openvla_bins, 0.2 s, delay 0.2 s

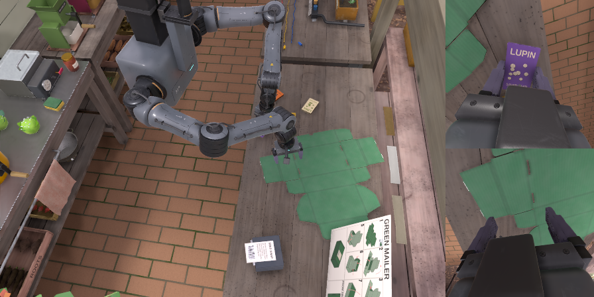R 288 40 1459, 22 50 83, 97 -20 -14, 94. L 200 -107 1634, -1 64 77, -79 -48 39, 54. Base. Camera 1408, -9 -53 -85

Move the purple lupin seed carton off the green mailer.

128 128 128 128 128 128 255 128 97 154 126 108 98 140 128 128 128
